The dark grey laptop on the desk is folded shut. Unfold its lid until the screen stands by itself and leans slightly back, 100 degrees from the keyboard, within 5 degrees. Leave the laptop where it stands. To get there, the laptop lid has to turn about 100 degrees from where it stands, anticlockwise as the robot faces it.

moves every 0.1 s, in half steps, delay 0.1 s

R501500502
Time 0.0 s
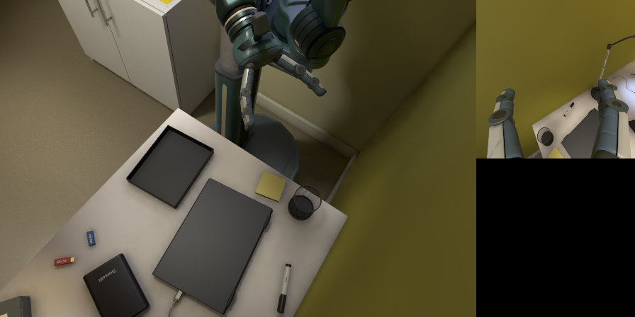C564 R525601322546531417411512456106t500437622i510562623m490562623e551571393

R501494502
R503480501e500482500
R503464501e500464500
R501454502e500456500
R501448502e501458502
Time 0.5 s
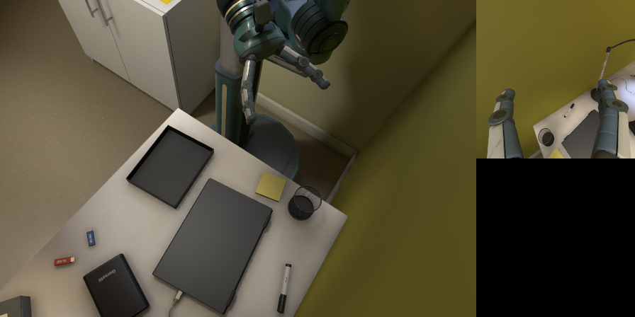C564 R525595322546531417411512456106t500437622i510562623m490562623e551567393

R501454502e500460500
R501460502e500460500
R503464501e500460500
R503476501e499462498
R503490501
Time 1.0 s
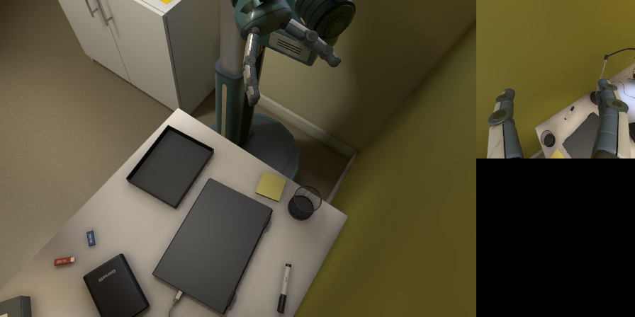C564 R525583323546531417411512456106t500437622i510562623m490562623e551553393

hold
hold
hold
hold
Rt500492496i500498499m500498499
Rt500486492i500490502m500490502
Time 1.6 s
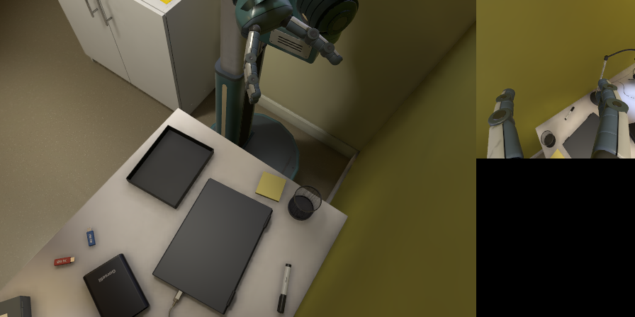C564 R525583322546531417411512456106t500435622i510562623m490562623e551553393

Rt500485490i500478505m500478505
Ri500478504m500478504
Ri500478502m500478502
Ri500478500m500478500
Ri500478498m500478498
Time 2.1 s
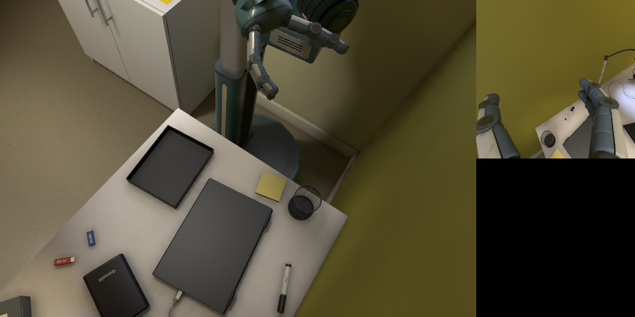C564 R525583322546531417411512456098t500420612i510532627m490532627e551553393

Ri500478496m500478496
Ri500479495m500479495
Ri500480493m500480493
Rt500499500i500482492m500482492
Ri500487492m500487492
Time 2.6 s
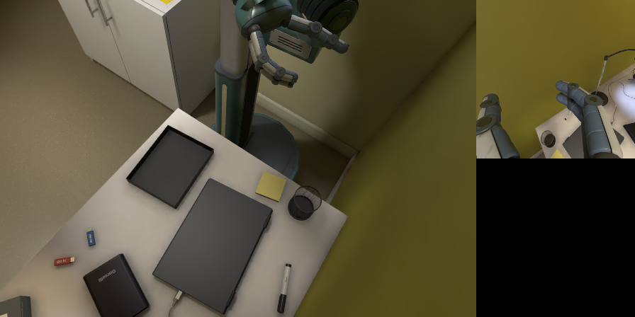C564 R525583322546531417411512456067t500419611i510501620m490501620e551553393

Rt500498499i500491493m500491493
Ri500494494m500494494
Ri500496494m500496494
R504498503i500496494m500496494
Rt500501500i500497494m500497494
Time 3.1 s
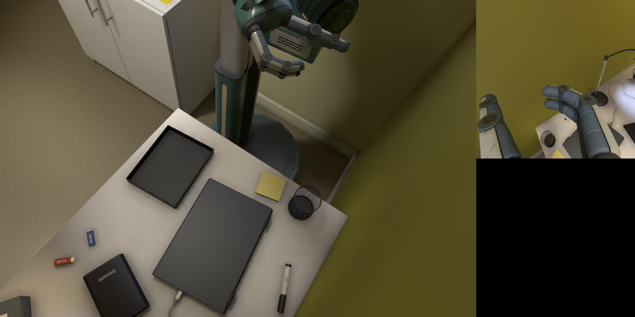C564 R526583323546531417411512456059t500418611i510490610m490490610e551553393

Rt500502501i500498495m500498495
R501500502t500502501
hold
R500502500
R494510501505504497500
R484528499516510492500
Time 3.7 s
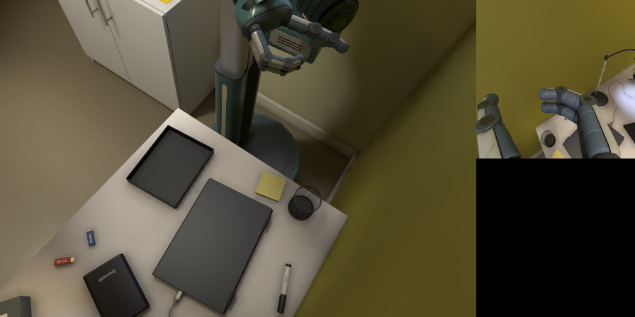C564 R525584323545531417411513456054t500420612i510488605m490488605e551553393

R470550500527516486500
R458570502534524479500
R448590505544532477500
R441610513554538474500
R436628525560544473500
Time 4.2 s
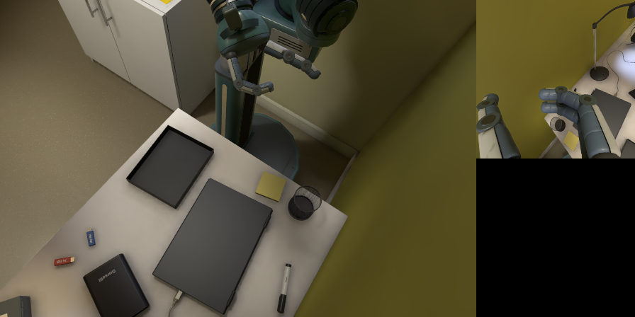C564 R514603323535551421409539485054t500420612i510488605m490488605e542554389

R432642538563552473500
R432650552565558477500e450528474
R435656566568560482500e447538472
R439656578567562489500e443540474
R440652584560564498500e444550475
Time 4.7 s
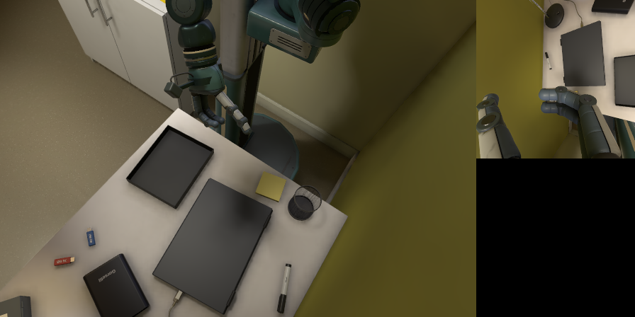C564 R495645337516586451432546557054t500420612i510488605m490488605e526563382

R446646585553562506500e447558476
R453638582545560512500e448560478
R459628572534556518500e453570480
R467618558523550522500e459572483
R481610542510544524500e464574483
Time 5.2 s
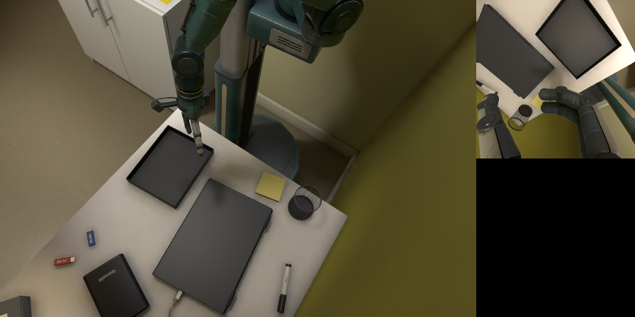C564 R480684359492599488476510597054t500420612i510488605m490488605e511581377

R494602523496540522500
R508594507485534519500e475580491
R523586497475530513500e473574492
R535576484470530507500
R546566476466526500500
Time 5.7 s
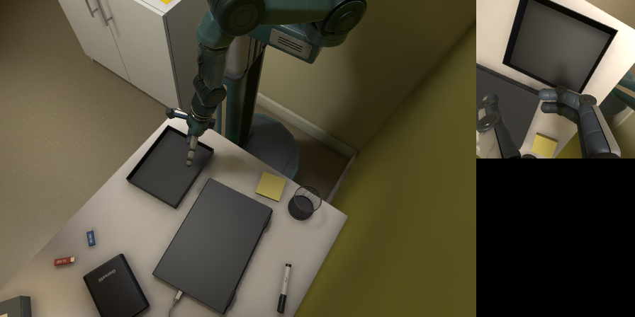C564 R480711362473595484508519598054t500420612i510488605m490488605e505603374

R554554474463524495500
R556544473464522492500
R554532474468518490500
R550524478471514488500
R543516484477512487500e518530509
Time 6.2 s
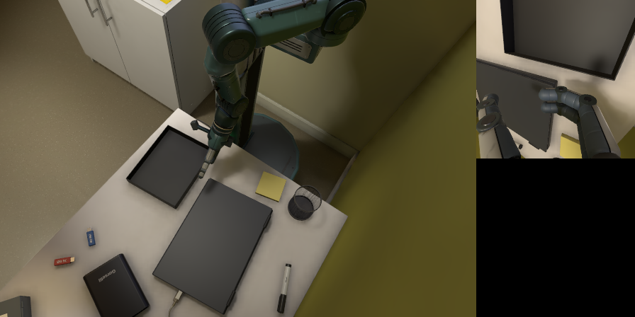C564 R495724354474588460530547583054t500420612i510488605m490488605e504619374

R530510489484510491500
R520504494491506496500
hold
R503500501
hold
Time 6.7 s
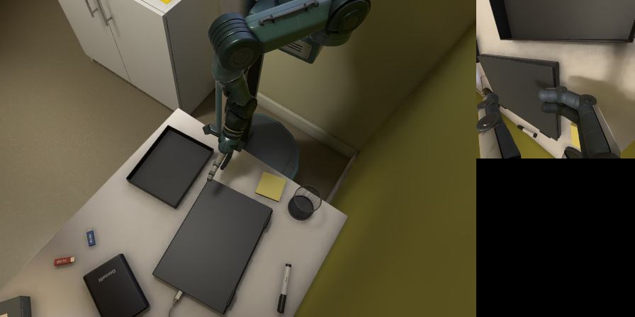C564 R501726351476585453538553576054t500420612i510488605m490488605e506621375

hold
R500520500
R498540496
R497550495499500498500
R496552493
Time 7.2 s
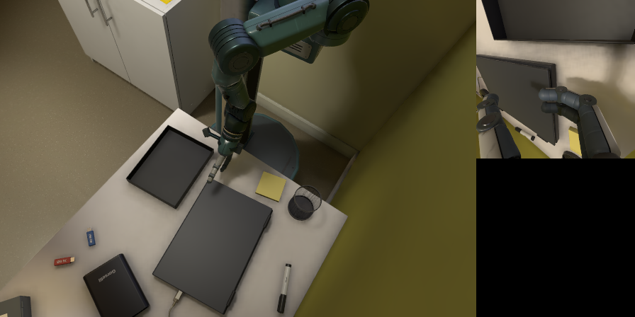C564 R500731351476585453538553576054t500420612i510488605m490488605e507626375

R496544493
R496534493
R497524495
R499514494
R501506497
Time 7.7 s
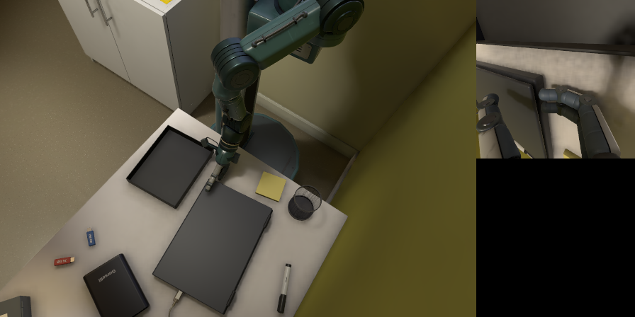C564 R499743349477585453538553576054t500420612i510488605m490488605e508637374

hold
hold
hold
R499498498
R495496496499500503500
R494496494
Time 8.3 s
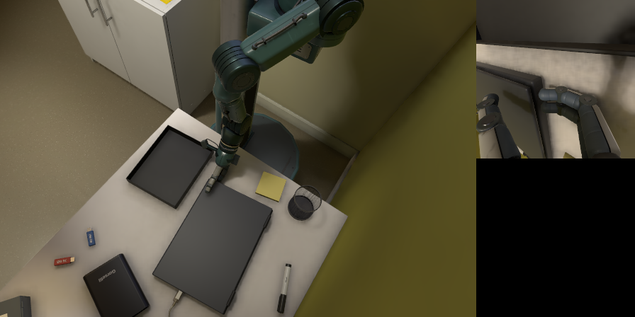C564 R498743348477585453538553576054t500420612i510488605m490488605e509637373

R497496495
R500494496
R500490496i500499500m500499500
R500486496i500498499m500497499
R498482496i500496498m500496498
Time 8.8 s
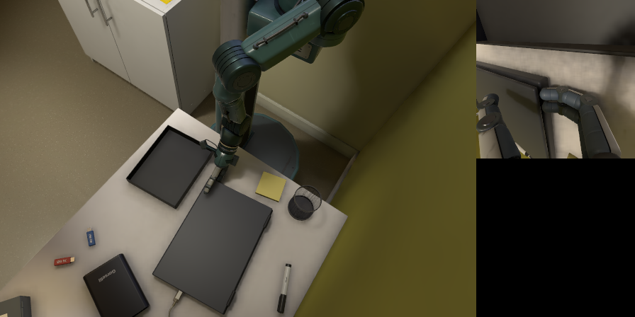C564 R498742347476585453538553576056t500420612i510490606m490490606e509636373

Rm500496497
Ri500494493m500493493
R501494497i500492490m500492490
Ri500491489m500491489
Ri500498500m500498500
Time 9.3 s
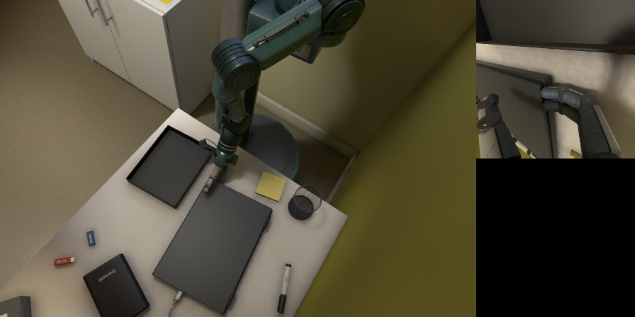C564 R498740347476585453538553576056t500420612i510490607m490490607e508635372

Ri500503506m500502506
Ri500506507m500505507
Ri500508508m500508508
Ri500510508m500510508
Ri500507506m500512508
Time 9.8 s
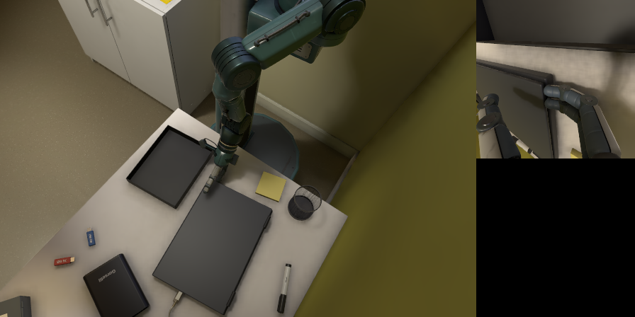C564 R497739347476584452538554576059t500420612i510494613m490493613e508634372

Ri500508505m500512507
Ri500507504m500512506
Ri500507503m500512505
Ri500506502m500508503
Ri500498498m500496497
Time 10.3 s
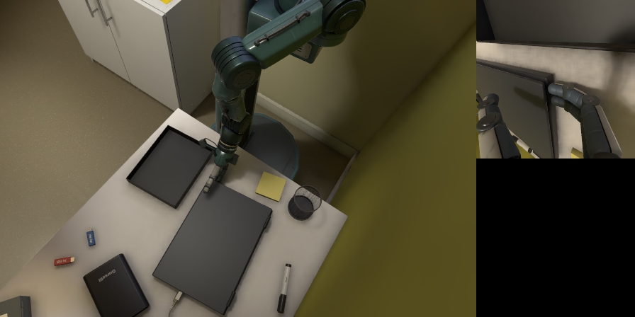C564 R497739346476584452538554576067t500420612i510499616m490503618e508634372

Ri500496498m500492496
Ri500495498m500492497
R502496504i500497499m500495498
R507488514
R512478523
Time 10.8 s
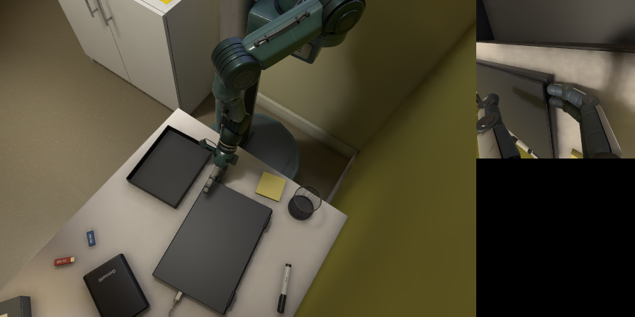C564 R498739347476585452538553576062t500420612i510496614m490496615e508633373

R504458525504500498500
R493440522507500496500
R488434520509500495500
R488438520509500495500
R493462513e498456510
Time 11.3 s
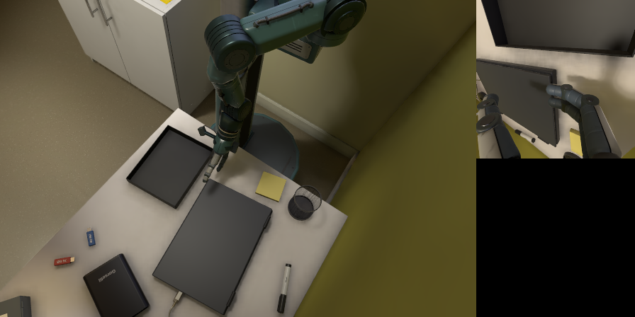C564 R497725353478588457539548578062t500420612i510496614m490496614e503616376

hold
hold
hold
hold
hold
Rt500504503i500517508m500517508
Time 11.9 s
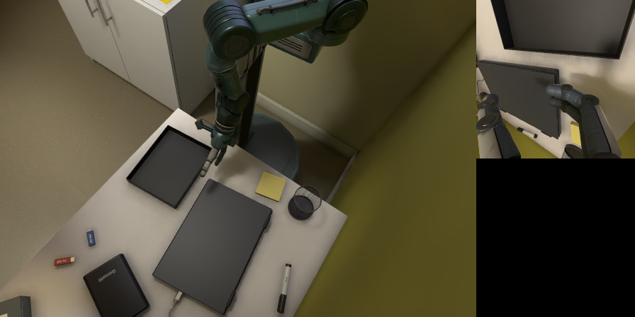C564 R496722354479588458540547579062t500420612i510496614m490496614e504615376

Rt500511508i500518508m500518508
Rt500515508i500519508m500519508
Rt500512506i500521505m500521505
Rt500523509i500521504m500521504
Rt500528508i500522502m500522502
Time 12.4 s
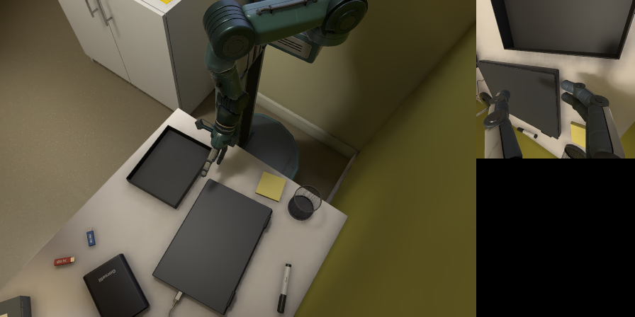C564 R496722354479588458540547579072t500435621i510521625m490521625e504615376

Rt500532506i500522500m500522500
Rt500535500i500522498m500522498
Rt500536494i500522496m500519497
Rt500534489i500522494
Rt500531484i500521492
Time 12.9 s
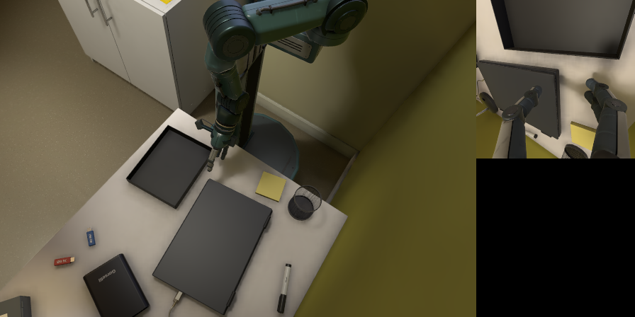C564 R496722354479588458540547579053t500486625i510553624m490552624e504615376

Rt500523483i500518492
R503498501501492502500i500514494
R501498502509460518500t500506493i500510495
R501500502516428535500i500508496
R503498501520414542500i500507495
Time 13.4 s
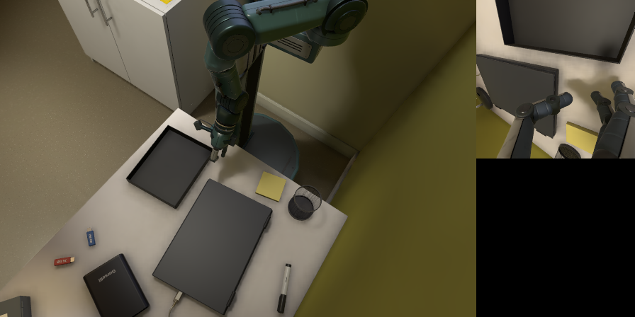C564 R496722354480588458518545587039t500514606i510577614m490556623e505615377

R503498501521410543500i500507496
R503500501521410543500i500506496e529500507
R500500500521410543500i500505496
R500498500521410543500
R503498501522410542500
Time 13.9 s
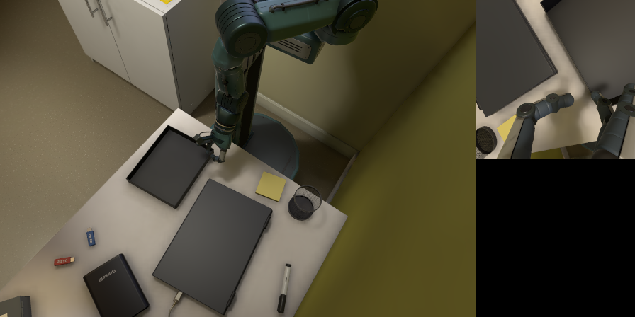C564 R496722354479588458430517569043t500514606i510587608m490556623e512615380

R503500501522410542500
R503500501521410543500
R501500502521410543500
R500498500521410543500
R500498500521410543500
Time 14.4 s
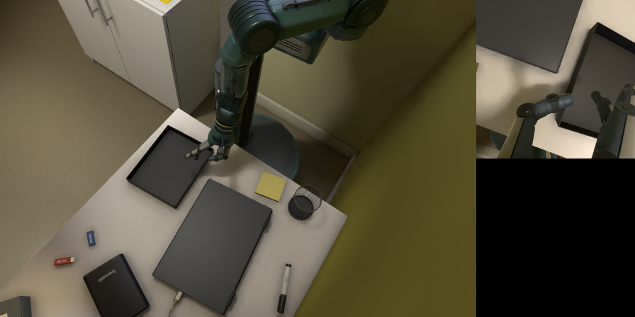C564 R496722354479588458404473490043t500514606i510586609m490556623e518616382

R501500502521410543500e538510516
R503500501521410543500
R503502501520418542500
R501520497508450528500
R499536494495484512500
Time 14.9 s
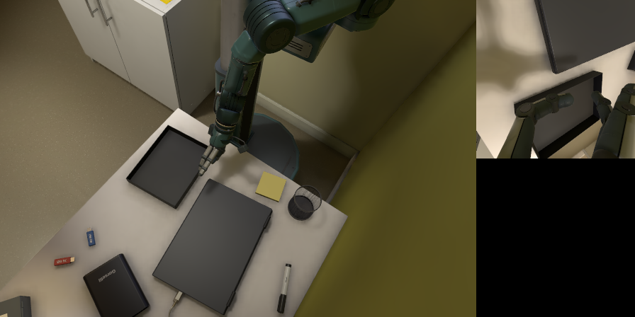C564 R496723354479588457458452423043t500514606i510586609m490556623e526620386

R498544492489498506500
R498542492489500506500
R498526496493502504500
R500508500
hold
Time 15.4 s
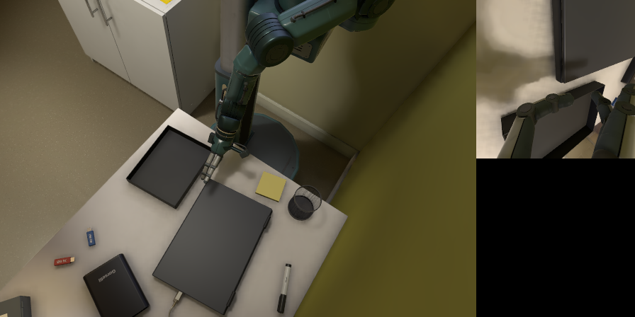C564 R496732352476583450463445426043t500514606i510586609m490556623e527631387

hold
hold
hold
R499500498
hold
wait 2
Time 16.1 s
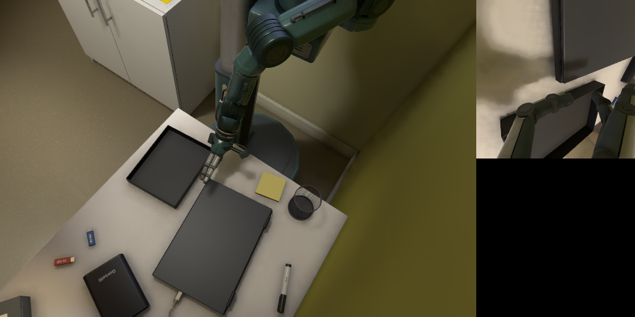C564 R495732352476583450462445426043t500514606i510586608m490556623e527631387

R499528494
R495556487501498502500
R496552488499498503500
R498534492496500502500
R499518494
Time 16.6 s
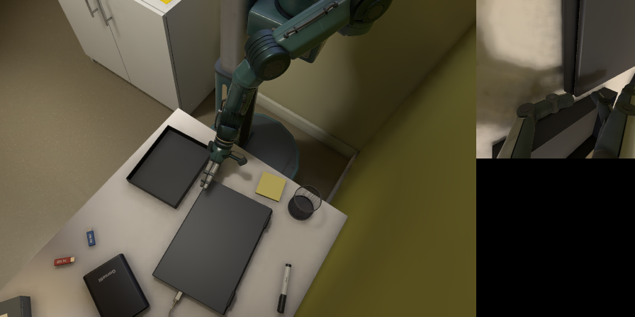C564 R495742350475583450464444426043t500514606i510586608m490556623e527640385

R496506493
R498498492504500498500
R498494492507500496500t500501499
R499492494515500494500t500502496
R500490496520500491500t500504493
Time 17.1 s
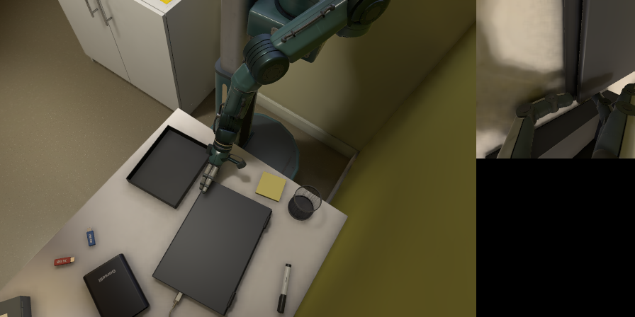C564 R494743349477585453462447424044t500513606i510586608m490556623e526641383

R501488497521500489500t500504493
R502490499519500490500t500504492
R502492499512498493500t500503495
Rm500498500
Rt500504494
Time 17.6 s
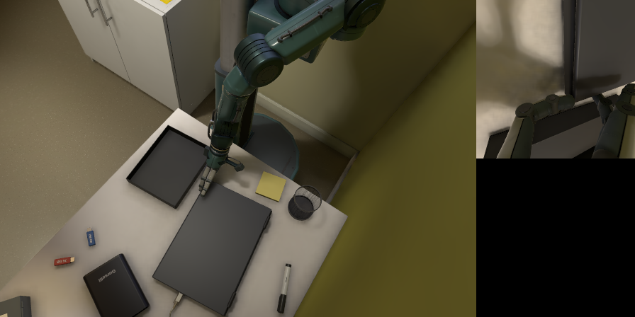C564 R494741348483593466459462417043t500514603i510586608m490557623e521634376

Rt500505493m500497501
Rt500507491m500497501
Rt500510485m500496502
hold
Rt500509485m500494503
Rm500492503
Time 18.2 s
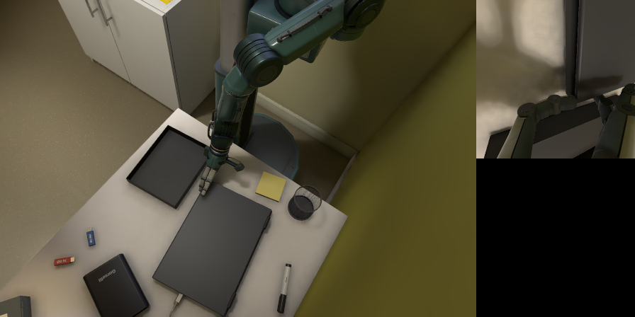C564 R494741349484593466459462417041t500517601i510586608m490558623e521634376

Rm500490503
Rm500488502
hold
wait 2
R503494501507500492500
R504490500514500484500
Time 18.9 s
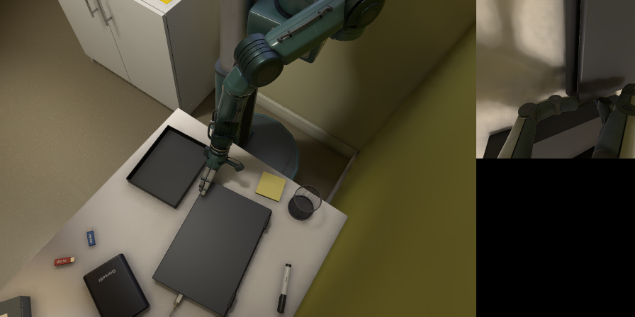C564 R494741348485594468458465416040t500518599i510586608m490557623e519633375

R502488499515502476500
R504488498511504474500
R503488501508506473500m500497501
R505488502507506471500m500494502
R505488502507506474500i500502498m500491503
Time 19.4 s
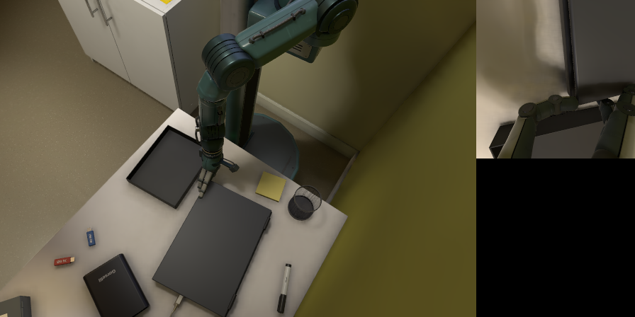C564 R495738348506597477449483416042t500517600i510588607m490560622e500626366

R505490502506506481500m500486503
R505496502496504493500i500501499m500481504
R505502504484502504500m500478505
R505500504487500505500
R505498504i500498501m500496501
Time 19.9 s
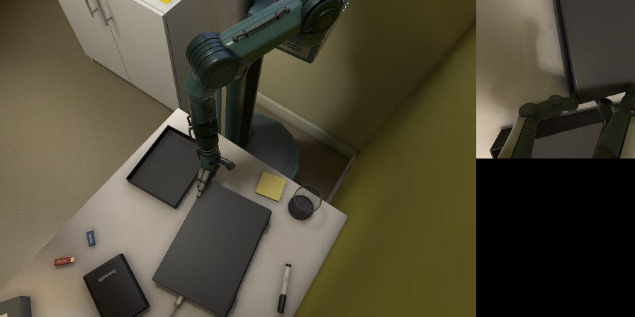C564 R495738348510595470446480418040t500518599i510589606m490556623e496627367

hold
hold
Rt500495508i500502498m500496501
Rt500485517i500503497m500494501
Rt500476520m500493501
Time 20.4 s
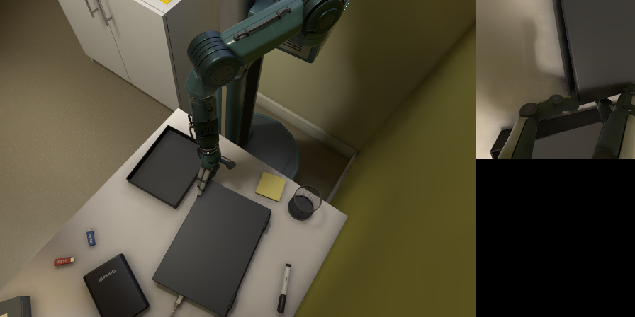C564 R495738348510595470447479418043t500515605i510588607m490555623e496627369

Rt500486511i500502498m500495501
Rt500501500i500500499
Rt500509494i500499500m500499501
Rt500509494i500499501m500501502
Rt500505496i500501499m500502501
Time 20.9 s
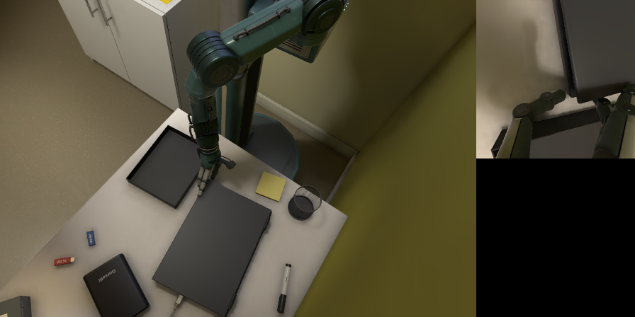C564 R495738348510595470447480418048t500508612i510587608m490555624e496627368

Ri500503497m500503501
Rm500503499
Rm500502498
Rm500503496
R503500501i500500499m500504496
R506496508m500502497
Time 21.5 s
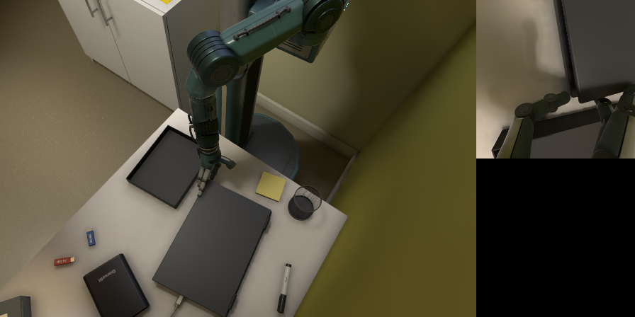C564 R496738348510595470447480418048t500510610i510588607m490557623e496627368

R512490518i500500499m500499501
R515478524m500497502
R512466523499500503500t500501499i500502498
R504460512498498513500m500498502
R497458504495496521500m500498501
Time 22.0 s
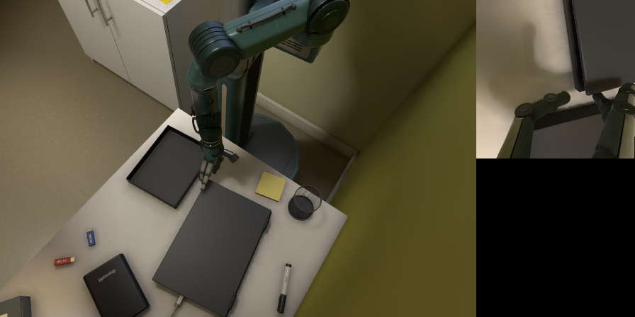C564 R497732353508595469447478418046t500511610i510585610m490557622e499620373

R494458501493496526500t500501499m500499501
R491458500493496529500e573472527
R491458500493496529500
R492460502493496526500
R495476503497498515500
